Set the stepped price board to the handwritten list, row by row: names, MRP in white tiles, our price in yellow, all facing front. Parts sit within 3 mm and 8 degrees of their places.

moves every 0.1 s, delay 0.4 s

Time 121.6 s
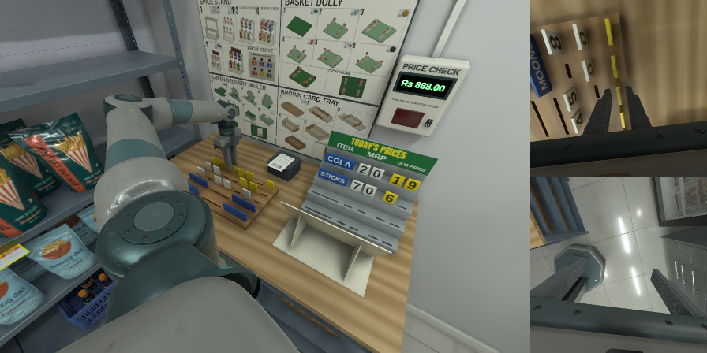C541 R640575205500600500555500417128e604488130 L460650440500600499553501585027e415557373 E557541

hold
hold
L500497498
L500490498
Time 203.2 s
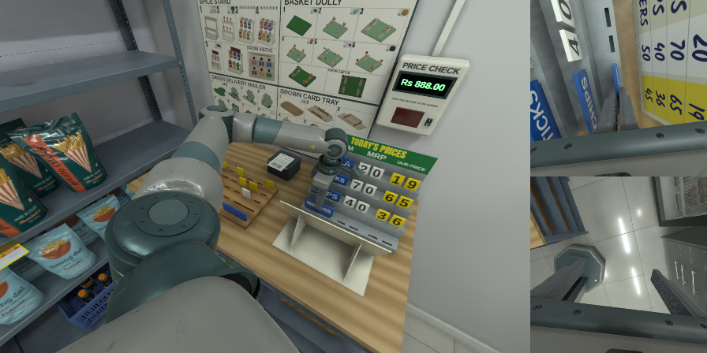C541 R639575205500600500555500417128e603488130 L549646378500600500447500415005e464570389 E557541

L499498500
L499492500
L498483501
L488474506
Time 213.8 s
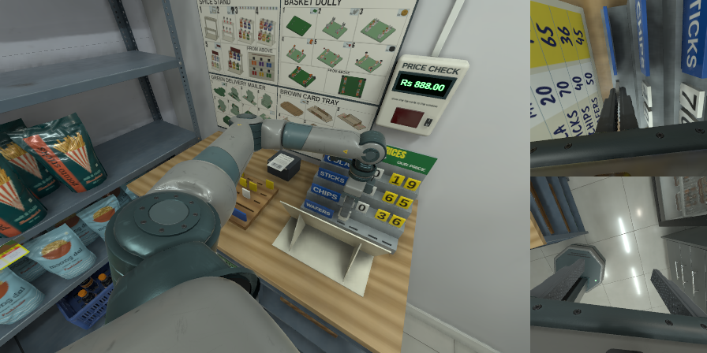C541 R639575205500600500555500417128e603488130 L568642366500600500553500585005e485576388 E557541

hold
hold
hold
L499499500
hold
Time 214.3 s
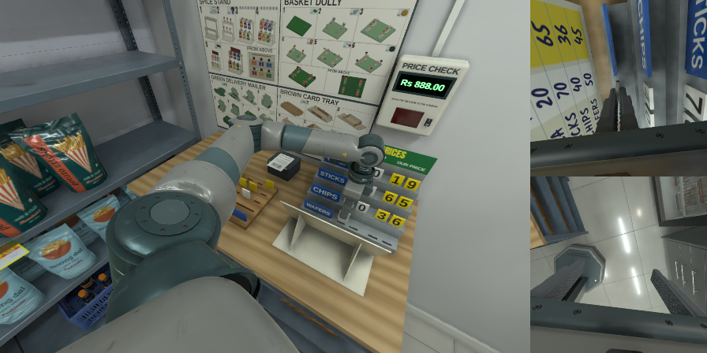C541 R639575205500600500555500417128e603488130 L568643366500600500553500585005e485576388 E557541

hold
L498502500
L498505500
L498509500
L499511500
L499511499
L499510499500500500513
hold
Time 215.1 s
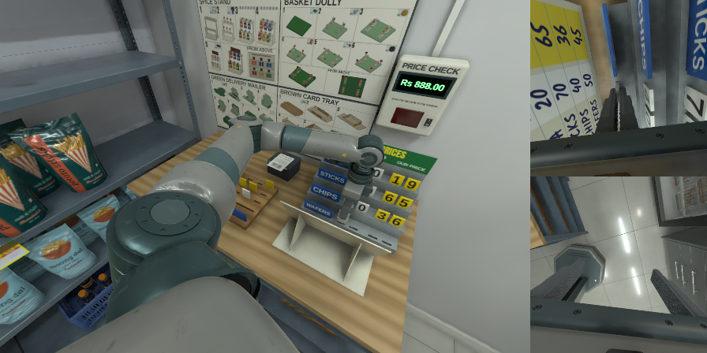C541 R639575205500600500555500417128e603488130 L567644367500600500553500585005e485577388 E557541

hold
hold
L499498500
L499490500
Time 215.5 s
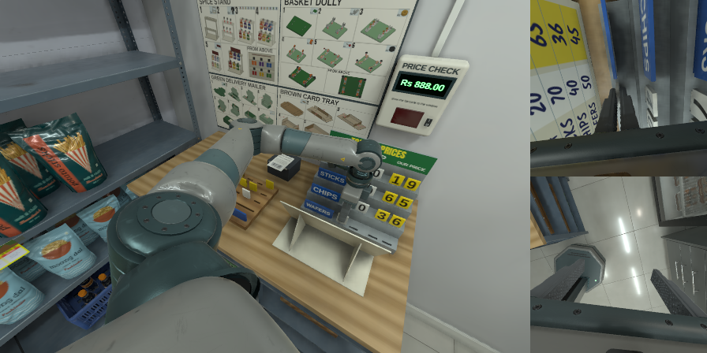C541 R639575205500600500555500417128e603488130 L567648366500600500553500585018e485578387 E557541

L497482501
L484474509
L468473518
L451478528e450479507
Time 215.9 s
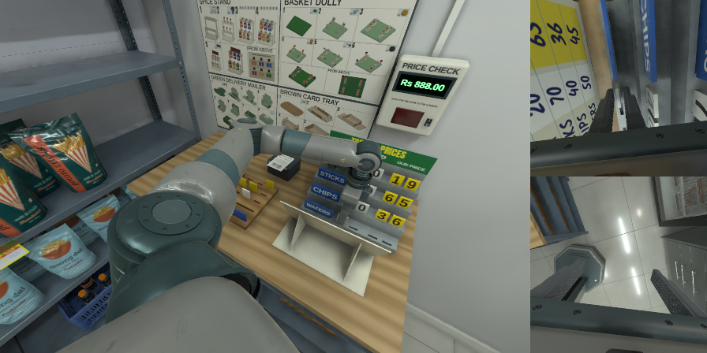C541 R639575205500600500555500417128e603488130 L567648366500600500553500585018e485578387 E557541

L441486533499500500503
L436494536
L435498537
L435500537
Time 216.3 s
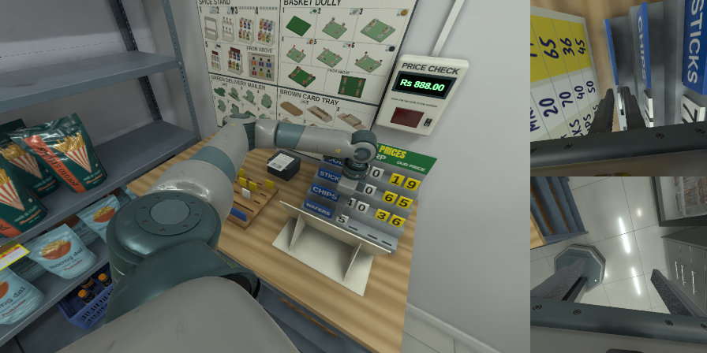C541 R639575205499600500555500417128e602488130 L559640371500600500553500585018e476573389 E557541

L435500538
L434500538
L434500538
L434499537
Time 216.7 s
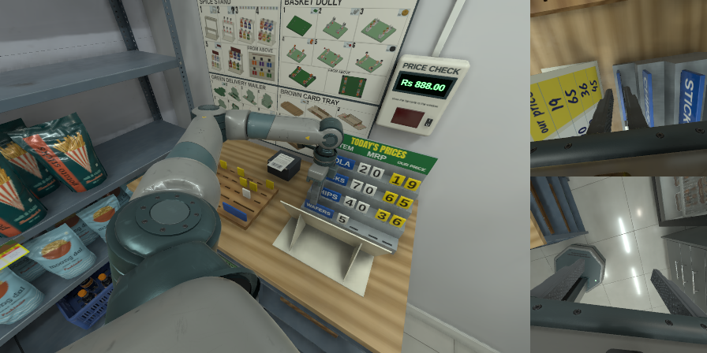C541 R639575205500600500555500417128e603488130 L539638383500600499553500585021e454568388 E557541

L434500537501500500503
L434499537
L434500537
L434499538
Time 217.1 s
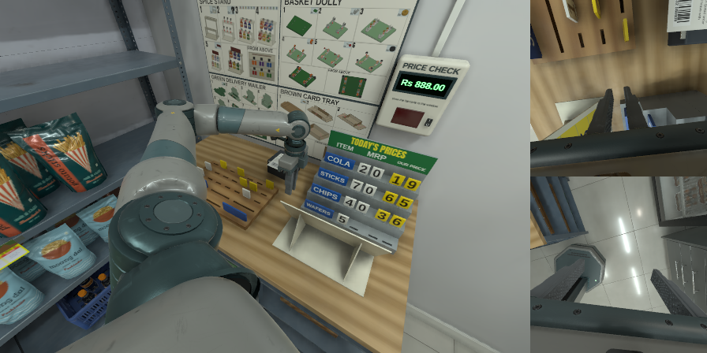C541 R639575205500600500555500417128e603488130 L518639395500600499553501585021e434562383 E557541

L434500537
L435499537
L435499537
L434499537e478489485
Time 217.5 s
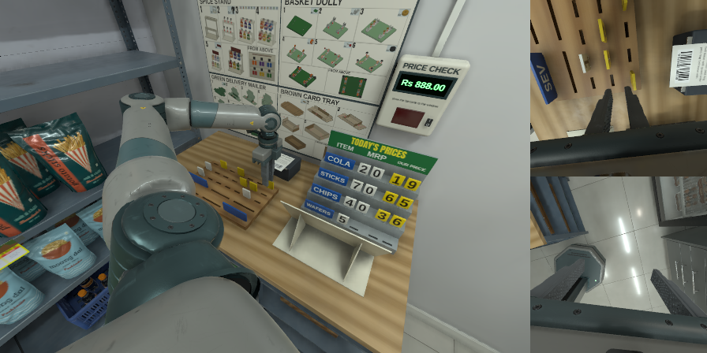C541 R640575205500600500555500417128e603488130 L497639407500600500554500584024e419556376 E557541

L434500537500499501503e481492486
L434500537e484496488
L434499537
L435500537501500500500
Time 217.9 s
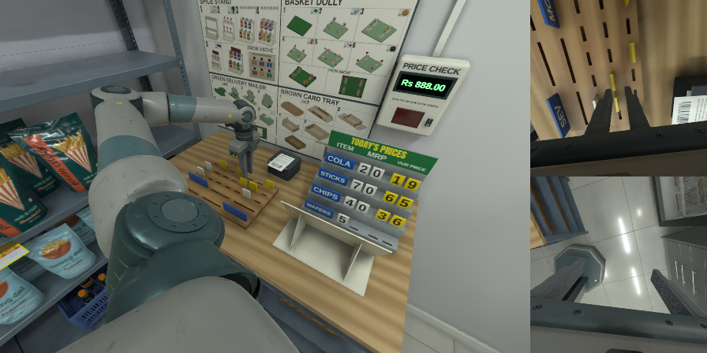C541 R640575205500600500555500417128e604488130 L476639420500600499554500584024e410550370 E557541

L435500537
L438502535
L444503531
L457506523
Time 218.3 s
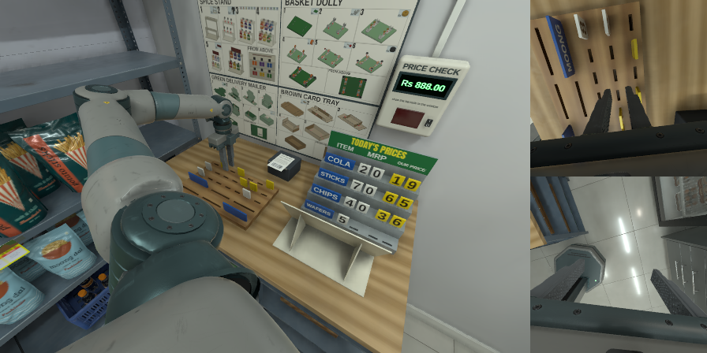C541 R640575205500600500555500417128e604488130 L454640432500600499553501585027e405549367 E557541

L472507515
L485506507
hold
hold
